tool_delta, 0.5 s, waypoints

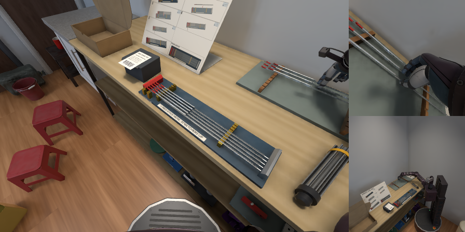R 538 344 415, 0 100 0, 72 0 70, 14, tips 12 26 105, 20 53 106, 6 52 105, -8 34 55, -18 33 50. Base. Head 2 52. Camera 1147, 0 79 62, 100 0 0

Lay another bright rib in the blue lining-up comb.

R500499520t500499500m500500500r500500500l501500500 B500500500
